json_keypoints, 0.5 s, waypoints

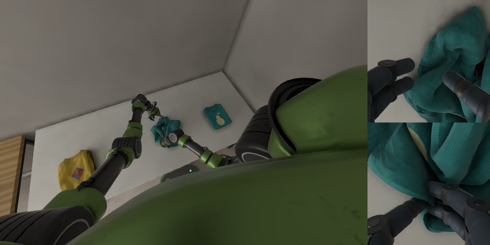R 385 -3 42, 26 3 -97, 9 -100 -1, 0, tips 0 -6 146, 12 6 148, -12 5 146. L 584 3 90, 1 3 -100, -53 -85 -3, 31, tips 0 25 145, 12 -24 146, -12 -24 146. Base. Camera 90 -24 962, 39 -17 -90, -39 -92 0
{"right": {"points": [353.8, -6.9, 157.9, 383.7, 6.5, 42.1, 385.5, -13.4, 41.9], "thumb": [0.0, -5.9, 145.8], "index": [11.5, 5.8, 147.9], "middle": [-11.5, 4.6, 146.4]}, "left": {"points": [582.1, -0.1, 209.6, 570.5, -18.6, 88.9, 597.4, 24.9, 90.5], "thumb": [0.0, 24.6, 145.5], "index": [11.5, -23.7, 146.4], "middle": [-11.5, -23.6, 146.4]}, "base": [0.0, 0.0, 0.000]}

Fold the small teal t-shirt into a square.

{"right": {"points": [354.0, -7.3, 158.2, 383.9, 6.2, 42.4, 385.7, -13.7, 42.3], "thumb": [0.0, 21.7, 128.8], "index": [11.5, -17.7, 134.9], "middle": [-11.5, -14.8, 135.4]}, "left": {"points": [582.1, 0.0, 189.6, 570.8, -18.6, 68.9, 597.0, 24.8, 70.5], "thumb": [0.0, 24.2, 145.6], "index": [11.5, -23.6, 147.0], "middle": [-11.5, -23.5, 146.9]}, "base": [0.0, -0.1, 0.000]}
